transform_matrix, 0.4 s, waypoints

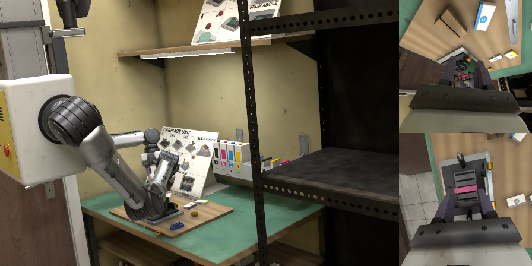R 477 183 109, -5 57 -82, 100 9 0, 49. L 575 348 124, -18 -33 -93, 74 -67 9, 38. Base. Camera -376 -1344 678, 57 80 -20, 80 -59 -10
right matrix: -0.073 0.996 -0.049 0.477 0.816 0.088 0.571 0.183 0.573 0.002 -0.819 0.109; gripper: 0.049
left matrix: 0.650 0.737 -0.183 0.575 0.667 -0.670 -0.327 0.348 -0.363 0.091 -0.927 0.124; gripper: 0.038
base: 0.000 0.000 0.000

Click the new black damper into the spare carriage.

right matrix: -0.073 0.996 -0.049 0.478 0.816 0.088 0.572 0.183 0.574 0.002 -0.819 0.108; gripper: 0.039
left matrix: 0.609 0.763 -0.218 0.579 0.716 -0.647 -0.262 0.366 -0.341 0.003 -0.940 0.121
